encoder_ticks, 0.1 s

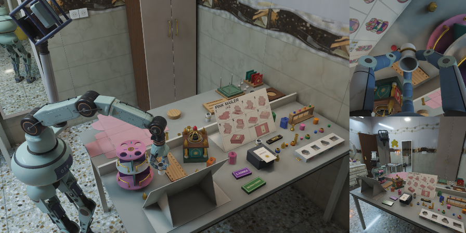R joints -7 55 50 -1 70 -148, 663 79 171, 0 0 -100, -91 42 0, 30, tips 0 -22 146, 21 12 146, -20 11 146. Torso joints 308. Base. Camera 1193 -986 1271, -32 77 -56, 93 36 -4
1971,2676,2617,2039,2840,361,30,0,-22,146,21,12,146,-20,11,146,308,0,0,2048

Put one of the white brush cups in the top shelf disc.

1969,2610,2625,2040,2900,362,15,0,-12,142,7,3,140,-7,4,140,308,0,0,2048
